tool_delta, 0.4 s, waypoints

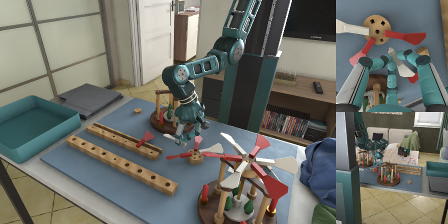R 56 494 625, -16 99 -4, -99 -16 6, 4, tips 0 -6 150, 16 10 153, -5 3 151. Base. Camera 566, 0 52 86, 100 -1 0

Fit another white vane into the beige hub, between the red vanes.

R502474498509497519535t500527479i459477464m535480464 B500500500
